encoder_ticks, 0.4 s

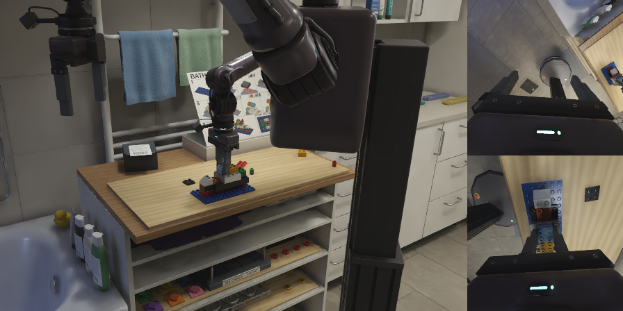R joints 78 79 -104 123 -69 -16 85, 326 -320 99, -1 0 -100, 72 -69 -1, 30. L joints 150 32 -135 102 -75 45 147, 470 209 424, 0 0 -100, 0 -100 0, 110. Torso joints 846. Base. Camera 29 937 618, 19 -92 -35, -98 -21 1
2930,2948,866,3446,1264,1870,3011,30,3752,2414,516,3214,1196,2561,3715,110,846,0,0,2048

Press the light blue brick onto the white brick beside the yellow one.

2925,2943,865,3437,1271,1867,3008,1,3751,2411,516,3211,1196,2561,3714,110,845,0,0,2048
